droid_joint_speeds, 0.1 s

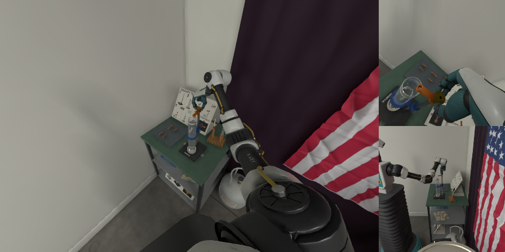R joints 47 38 77 51 -94 -27, 565 -453 367, -1 0 -100, 91 41 -1, 20, tips 14 30 124, 24 65 125, 6 64 125, -10 40 61, -21 39 55. Torso joints 449. Base. Head -33 42. Camera 63 -52 799, 62 -41 -67, -55 -84 0

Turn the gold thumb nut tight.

[-0.24, -0.32, 0.47, -1.34, -0.02, 1.67, 0.95, 0.002, 0.020, -0.010, 0.000, 0.000, -0.009, -0.008, -0.009, -0.009, 0.000, 0.000, 0.000, 0.002, 0.001, -0.012, 0.000, 0.000, 0.000, 0.00, 0.00, 0.00]
